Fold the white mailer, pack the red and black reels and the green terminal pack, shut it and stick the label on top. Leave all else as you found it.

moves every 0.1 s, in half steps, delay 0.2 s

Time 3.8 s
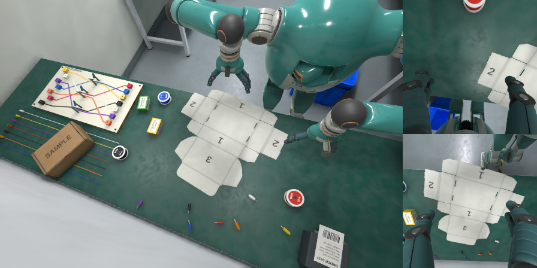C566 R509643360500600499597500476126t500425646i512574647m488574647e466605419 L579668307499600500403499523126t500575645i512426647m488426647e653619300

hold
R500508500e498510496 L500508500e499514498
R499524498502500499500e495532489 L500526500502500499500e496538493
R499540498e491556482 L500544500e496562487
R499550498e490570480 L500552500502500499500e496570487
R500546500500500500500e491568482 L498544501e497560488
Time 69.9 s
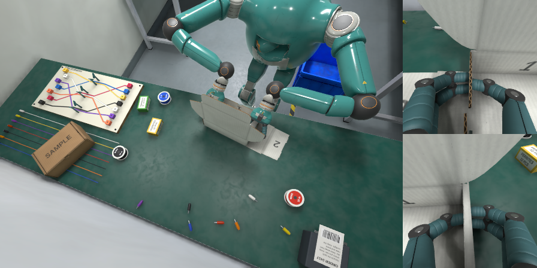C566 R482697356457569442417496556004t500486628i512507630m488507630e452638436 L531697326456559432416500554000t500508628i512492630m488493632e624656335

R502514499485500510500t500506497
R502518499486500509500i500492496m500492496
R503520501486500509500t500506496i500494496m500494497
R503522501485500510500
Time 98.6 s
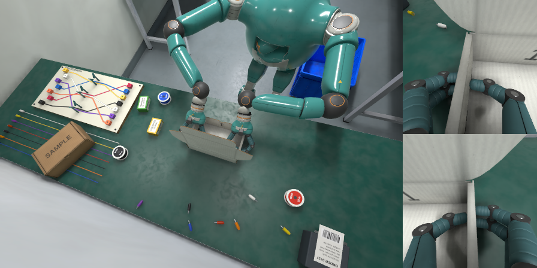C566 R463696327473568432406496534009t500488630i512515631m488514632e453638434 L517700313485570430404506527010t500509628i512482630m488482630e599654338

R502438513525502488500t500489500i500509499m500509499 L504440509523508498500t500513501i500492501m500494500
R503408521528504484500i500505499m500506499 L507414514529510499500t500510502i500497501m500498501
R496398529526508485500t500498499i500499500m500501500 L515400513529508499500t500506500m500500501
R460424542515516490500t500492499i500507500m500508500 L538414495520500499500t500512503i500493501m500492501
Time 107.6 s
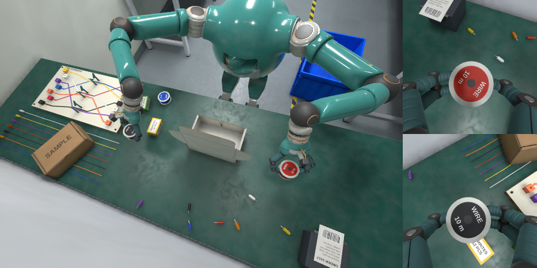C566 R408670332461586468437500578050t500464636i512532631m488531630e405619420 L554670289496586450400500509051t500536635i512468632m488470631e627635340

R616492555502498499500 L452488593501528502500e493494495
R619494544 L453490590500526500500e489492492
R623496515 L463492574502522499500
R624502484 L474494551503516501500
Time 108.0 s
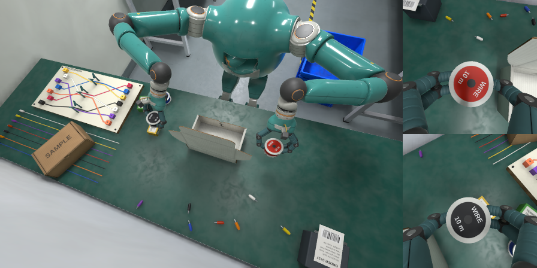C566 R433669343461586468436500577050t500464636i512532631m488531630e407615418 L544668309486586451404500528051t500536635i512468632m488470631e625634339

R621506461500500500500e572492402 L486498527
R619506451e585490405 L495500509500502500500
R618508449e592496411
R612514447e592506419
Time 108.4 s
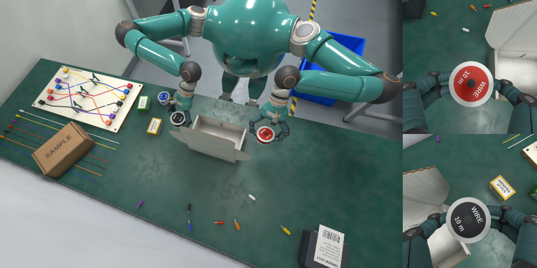C566 R460670336461586468436500577050t500464636i512532631m488531630e422613398 L540668316483587453406500535051t500536635i512468632m488470631e623634338

R586548449499498498500e575526435
R552582457
R519610471
R498616483
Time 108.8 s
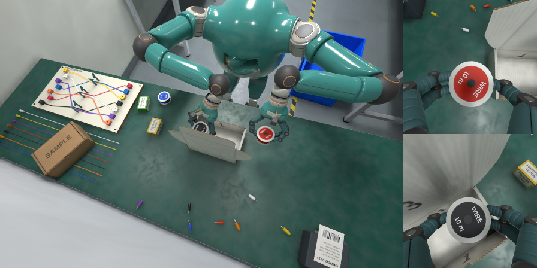C566 R479680326462587468436500577050t500464636i512532631m488531630e438618383 L540667316483587453406500535051t500536635i512468632m488470631e623634338

R492592493
R496556497t500507497i500497500m500497500
Rt500502500i500499500m500499500
R501500502t500499501i500501501m500501500
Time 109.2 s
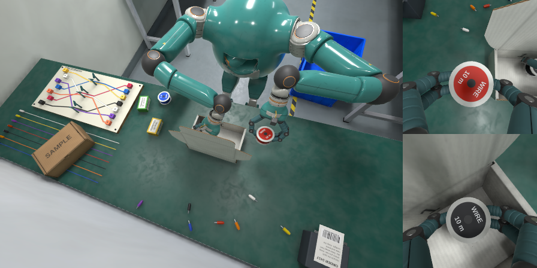C566 R478699323462587468436500577051t500464636i512532631m488531630e439629379 L540667316483587453406500535051t500536635i512468632m488470631e623634338

R503488505t500497503i500502503m500502502
R506482508t500497504i500503505m500503504
Rt500495506i500504507m500504506
Rt500492508i500506511m500508513
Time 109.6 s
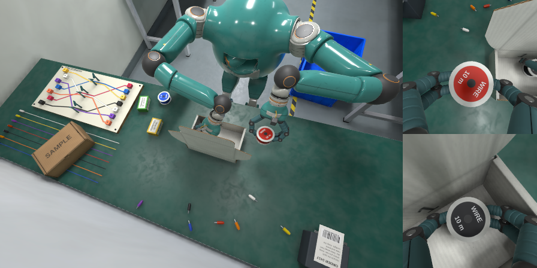C566 R479698324462587468436500577056t500461639i512535634m488533632e439628379 L540667316483587453406500535051t500536635i512468632m488470631e623634338

Rt500488506i500512510m500514512
Rt500493503
Rt500497500i500508503m500507503
Rt500500499i500505501
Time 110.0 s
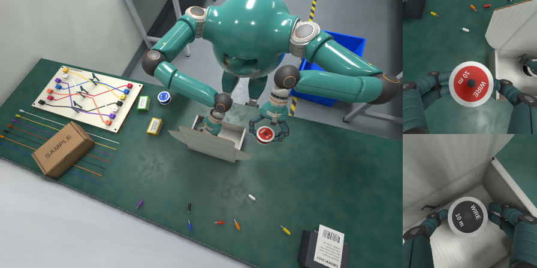C566 R479697324462587468436500577080t500450647i512545646m488547646e439628379 L540667316483587453406500535051t500536635i512468632m488470631e623634338

Ri500504501
Ri500503500
R501486502
R504456503
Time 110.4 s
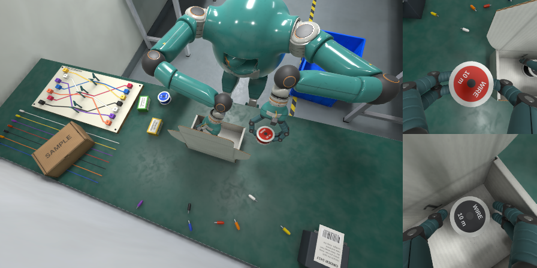C566 R479697324462587468436500577083t500450646i512550647m488549646e439628379 L540667316483587453406500535051t500536635i512468632m488470631e623634338

R504424505e504454509
R507400510i500499500e502438517
R496394524502504499500t500492500i500506500m500508501
R468412544503512496500t500491500i500507500m500509501
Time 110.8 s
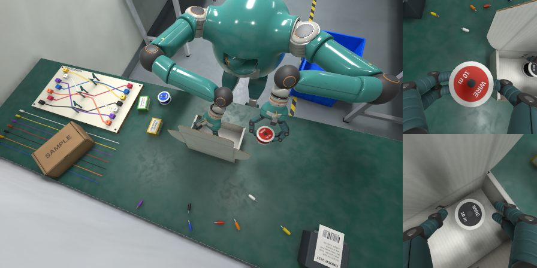C566 R480682325462587467436501576083t500450646i512551647m488549646e439619382 L540667316483587453406500535051t500536635i512468632m488470631e623634338

R439440557503518492500m500508500 L483500502500494500500
R415476564504524489500 L449504505500482500500
R403500565505528488500 L415508508500470500500e385494456
R397508568506528486500 L391512513500460500500e355460462
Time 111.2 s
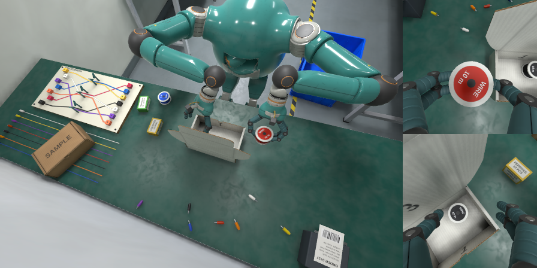C566 R469669337463589473445502584099t500441646i512557647m488558647e428613392 L536668317485587452404500529051t500536635i512468632m488470631e617635335

R399506567506528486500 L381514516500456500500
R400506569505530487500 L378516515498454501500
R399506567505530488500 L396536506498462501500
R399506567505528488500e448508603 L428570493498476501500e411448519
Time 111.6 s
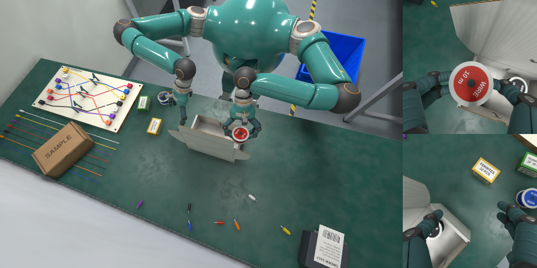C566 R447671352468594484465504594100t500441646i512558647m488559647e411615411 L512671320501587450400500498051t500536635i512468632m488470631e583631329

R401506566505528488500e458506605 L459600484500488500500e453466514
R402504568505528487500 L486610480e476524501
R401506566506528486500 L498608487501500502500e492556493
R400506564505528487500 L501572493
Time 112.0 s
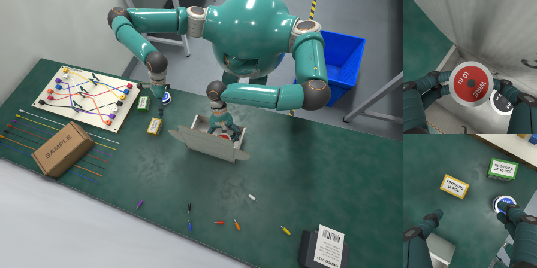C566 R425672367475597493486503599100t500441646i512558647m488559647e401617434 L501690318508587451401501485051t500536635i512468632m488470631e569630331

R409504560504526489500 L502536499t500494498i500503499m500504499
R428504549505520491500 Lt500499500i500501500m500501500
R453502532505514496500 L500496504t500501501i500499502m500499500
R480502514 L500486509t500503504i500497505m500497502
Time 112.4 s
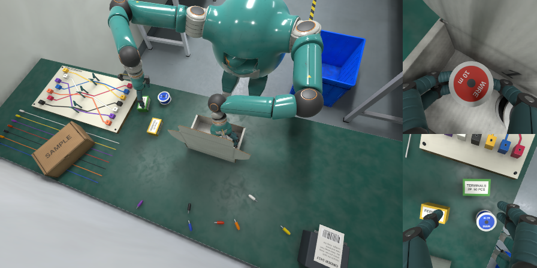C566 R407673380484599500504501600100t500441646i512558647m488559647e399620452 L501700317507586450401500486051t500537635i512467632m488470631e569635331

R496500502500502500500 L500482509t500503505i500497506m500496504
Lt500507508i500493510m500490512
Lt500512508i500486510m500485514
R500500500 Lt500510505
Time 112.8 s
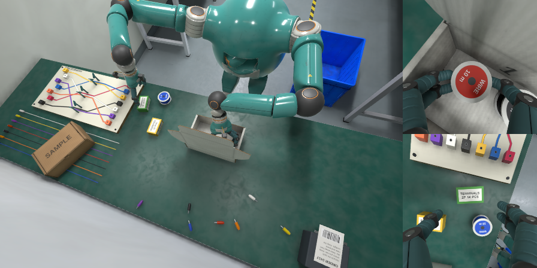C566 R404673382485599501507500600100t500441646i512558647m488559647e399620454 L501697318507587450401500486061t500542641i512463639m488464636e569634331

Lt500505502i500493503m500492505
Li500497501
Lt500499499
hold
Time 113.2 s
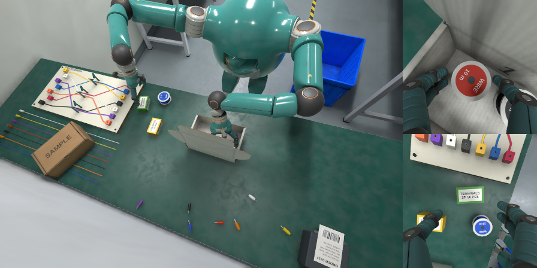C566 R404673382485599501507500600100t500441646i512558647m488559647e399620454 L501697318507587450401500486083t500551646i512452647m488451646e569634331

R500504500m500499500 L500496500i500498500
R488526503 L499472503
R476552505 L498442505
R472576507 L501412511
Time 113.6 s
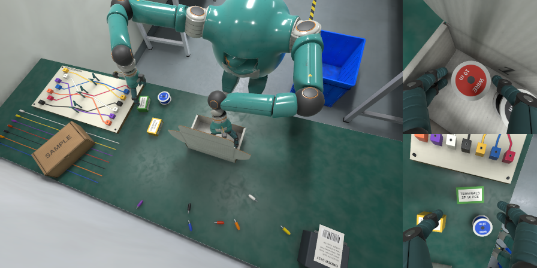C566 R403676382485599501507500600100t500441646i512558647m488558647e398620454 L501695318507587450401500486083t500550645i512451647m488450647e569633331

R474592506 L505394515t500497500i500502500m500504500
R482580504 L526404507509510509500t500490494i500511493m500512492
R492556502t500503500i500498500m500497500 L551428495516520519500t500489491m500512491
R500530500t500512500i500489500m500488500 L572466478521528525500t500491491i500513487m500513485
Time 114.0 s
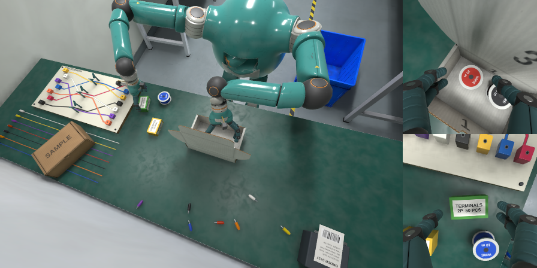C566 R397693383485599502507500600100t500441646i512558647m488558647e398623455 L503675321503588452401497489076t500547645i512453646m488455645e574622332

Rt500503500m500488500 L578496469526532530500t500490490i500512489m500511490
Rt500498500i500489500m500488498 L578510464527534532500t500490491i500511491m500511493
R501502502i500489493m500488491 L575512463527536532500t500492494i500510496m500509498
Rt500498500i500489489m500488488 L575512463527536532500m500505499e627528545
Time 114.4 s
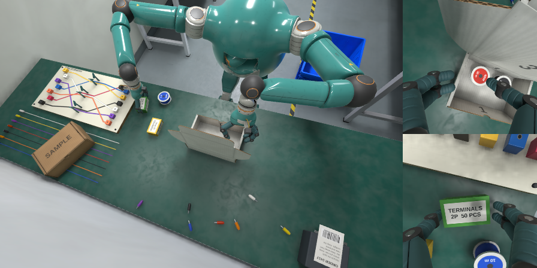C566 R397697383484599501507500600087t500443645i512548647m488546646e398624455 L518671315475592470403477509045t500533632i512470632m488471631e607626333

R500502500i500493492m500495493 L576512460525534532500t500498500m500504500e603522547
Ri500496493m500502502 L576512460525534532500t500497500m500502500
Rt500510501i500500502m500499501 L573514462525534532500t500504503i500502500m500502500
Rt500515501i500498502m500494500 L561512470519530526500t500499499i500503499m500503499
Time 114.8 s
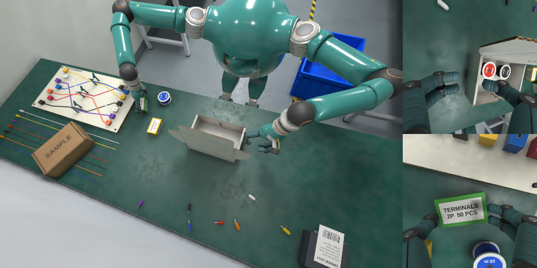C566 R397697383484599501507500600082t500439645i512536637m488539638e398624455 L534674307449586498417451526035t500528629i512476631m488477631e630632342

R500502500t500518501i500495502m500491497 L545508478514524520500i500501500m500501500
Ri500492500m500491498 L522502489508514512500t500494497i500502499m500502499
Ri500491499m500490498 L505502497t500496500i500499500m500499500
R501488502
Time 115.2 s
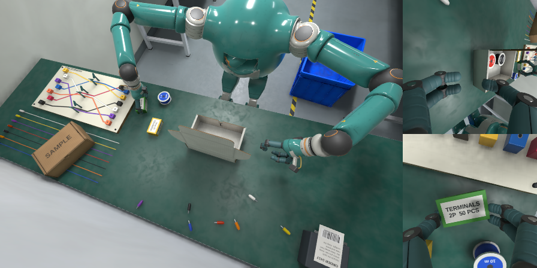C566 R397697383484599501507500600078t500443645i512537639m488539639e398624455 L543675302437576516431436532032t500527629i512478630m488478630e634637345

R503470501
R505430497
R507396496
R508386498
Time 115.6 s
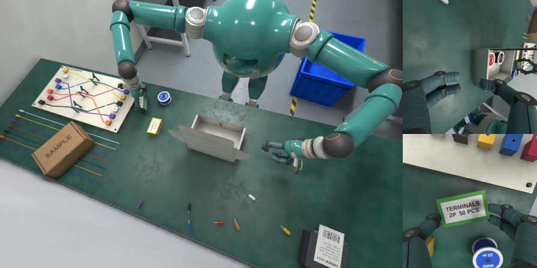C566 R398690383484599501507500600078t500443645i512537639m488539639e398623456 L543675302437576517431436532030t500524629i512477630m488478630e634637345

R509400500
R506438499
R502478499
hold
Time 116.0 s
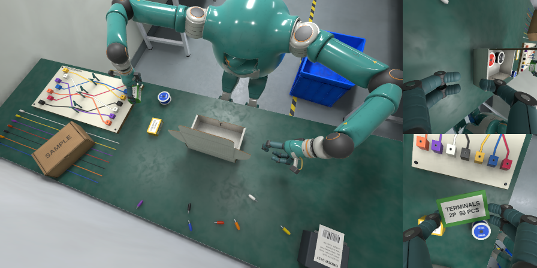C566 R400670383485599501507500600078t500443645i512537639m488539639e399621456 L543675302437576516431436532030t500524629i512477630m488478630e634637345

R500500500
R504500498500498500500
R529498486500488500500e502490486
R559498471502476499500
R588496457502466499500
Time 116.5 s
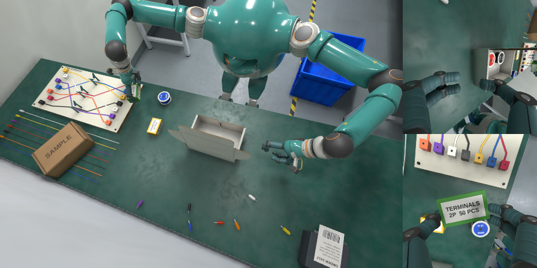C566 R401669383485599501506500600078t500443645i512537639m488539639e399620454 L543675302437576516431436532030t500524629i512477630m488478630e634637345

R603498452501462497500
R609498449501458497500
R609496449501458497500e517486416
R608496447501458497500e524484413
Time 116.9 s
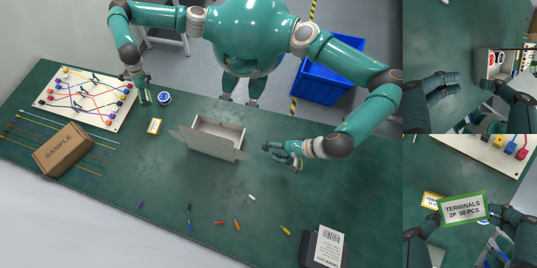C566 R420669373486599498480499598078t500443645i512537639m488539639e400618440 L543675302437576516430436532030t500524629i512477630m488478630e634637345

R608496447501458497500e530484412
R609498449501458497500
R609498449501458497500
R608496447500458496500i500491498m500491499
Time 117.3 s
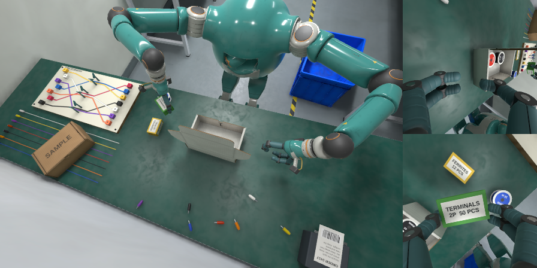C566 R444668361488599495450498587078t500443645i512537639m488539639e406615420 L543675302437576516430436532030t500524629i512477630m488478630e634637345

R608496447500458496500e558494414
R610496446501458497500e565496415
R608496447501458497500e573498418
R608498447501458497500e575502426
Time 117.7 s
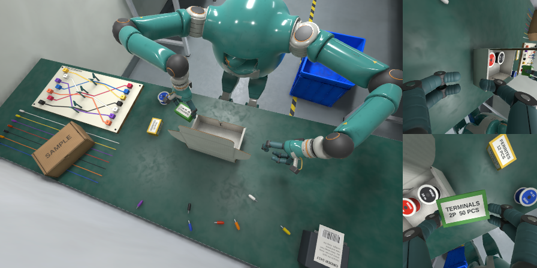C566 R467667350492599493426499567078t500443645i512537639m488539639e419614401 L543675302437576516430436532030t500524629i512477630m488478630e634637344

R605504451501458497500e577504434
R586536462501466497500e562520445
R560574477499478498500e538540459
R530602492499490498500e512554474
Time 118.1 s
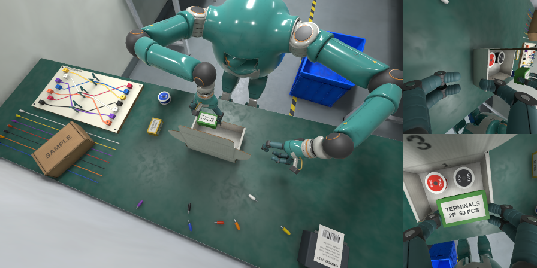C566 R490668339495600492409499541078t500443645i512537639m488539639e434616386 L543675302437576516430436532030t500524629i512477630m488478630e634637345

R511612504499496498500e499552485
R501588506
R500552504t500512500i500493498m500493499
R500522500t500504501i500497500m500497500
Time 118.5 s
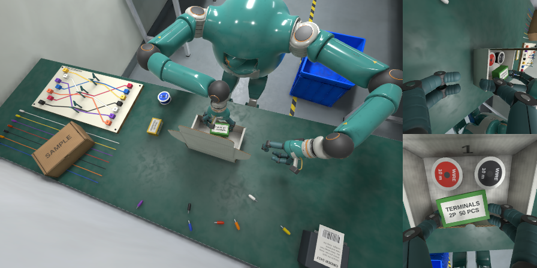C566 R496690337496600492406499534078t500443645i512537639m488539639e436626382 L543675302437576517431436532030t500524629i512477630m488478630e634637345

R500508500t500499500i500500501m500501501
Rt500498500i500502503m500502503
Rt500497500i500503505m500503505
Rt500496500i500500505m500504506
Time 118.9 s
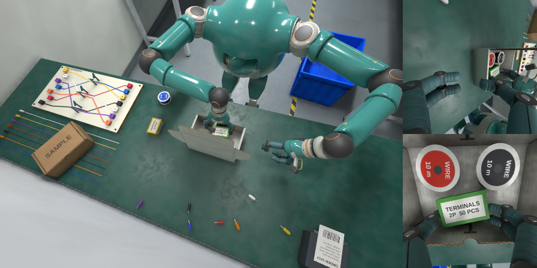C566 R496695337497600492406500534081t500442645i512538640m488540640e436628381 L543675302437576516431436532030t500524629i512477630m488478630e634637345

Rt500492500i500515505m500512504
Rt500496500i500516503m500515503
Rt500501500i500515501m500512501
Rt500505500
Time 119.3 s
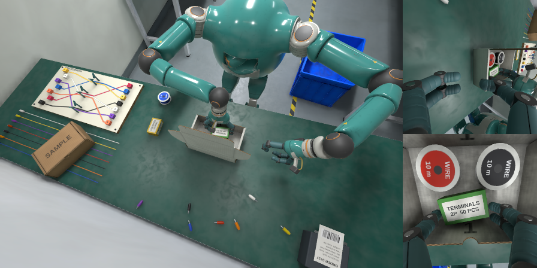C566 R496694337497600492406500534095t500436645i512547646m488549646e436628381 L543675302437576516431436532030t500524629i512477630m488478630e634637345

Rt500505500i500503500
hold
hold
hold
hold
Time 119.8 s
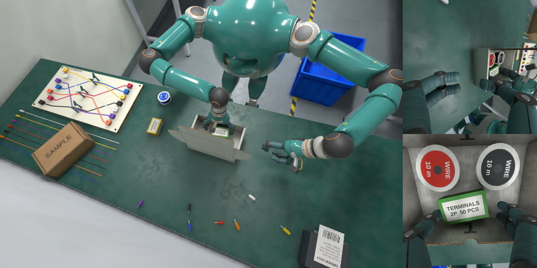C566 R496694337497600492406500534100t500441645i512558647m488558647e436628381 L543675302437576516431436532030t500524629i512477630m488478630e634637345

R502500499
R504500498
R505500497
R506500499
R506500499
R505500497
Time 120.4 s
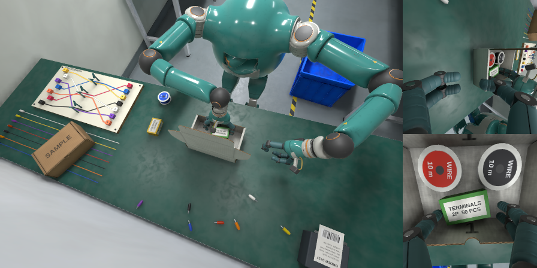C566 R497694337497600492406500534100t500441645i512558647m488558647e437628381 L543675302437576516431436532030t500524629i512477630m488478630e634637345

hold
R502500499
hold
hold
R498508496 L480514481512500505500
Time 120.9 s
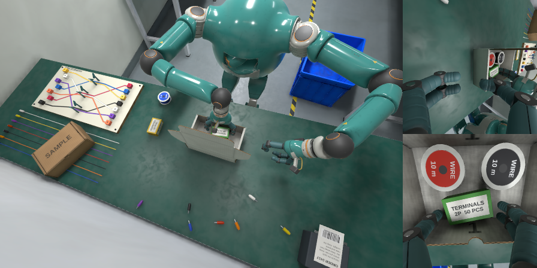C566 R498694337497600492406500534100t500441645i512558647m488558647e437628380 L543675302437576516431436532030t500524629i512477630m488478630e634637345

R497518495499500503500 L459526458522500509500
R498524492497502504500 L445532429517500507500
R498522492497502504500 L439528416506500504500
R499520494 L430522456
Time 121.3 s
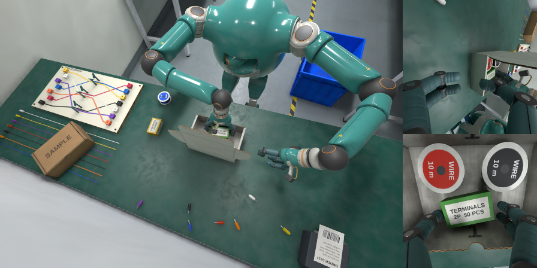C566 R498698336495599491406498535100t500441645i512558647m488558647e438629380 L536679294434571525434429525030t500524629i512477630m488478630e623643337

R499520494496500502500 L427516506
R498520496497502504500 L457510534e503498501
Rt500499501 L493502541e531490509
R496518497 L512498539e544488517
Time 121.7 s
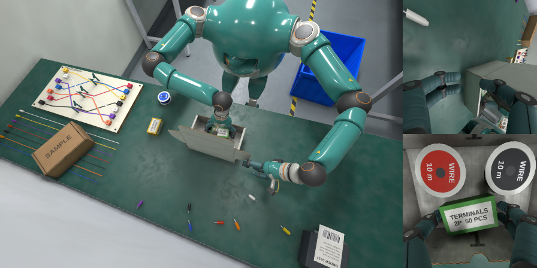C566 R498699335495599488406499535100t500442645i512558647m488558646e439630379 L523683292434571525434429525030t500524629i512477630m488478630e612646333

L513496540
L504494545
Rm500499501 L493492550
Rt500498501 L478490551
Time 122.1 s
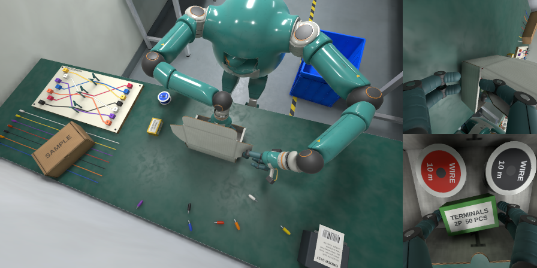C566 R498699335495599488406500535100t500442645i512558647m488559646e438630380 L525682301434571524434429525028t500523629i512477630m488478630e620644336

Rm500498501 L463492547
L448496534t500503501
L442498522
Rt500497500 L443500506t500503501
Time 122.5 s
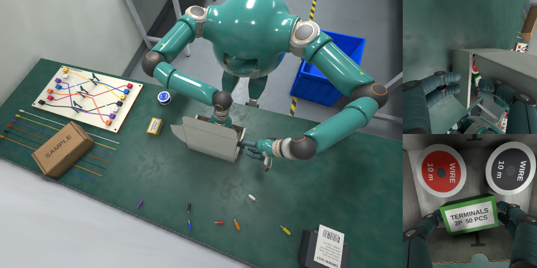C566 R498699335495599488406500535100t500442646i512558647m488559647e438630380 L519680311434571525434429525028t500523629i512477630m488478630e620643336

L452502492
Rm500498501 L468502489
L482502491
hold
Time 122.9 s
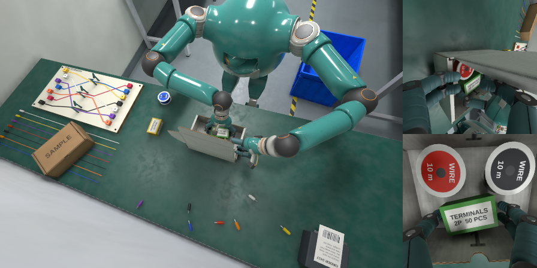C566 R498699335495599488406500535100t500441646i512558647m488558647e438630380 L509680311434571525434429525030t500525630i512477630m488478630e613644333

hold
Rt500497499m500498500 L498502496
Lm500499501
R496516497 L501502497t500505501i500495501m500495501
R496496497 L518502500t500514503i500485505m500484505
R496472495 L536502505t500521511i500472517m500472517
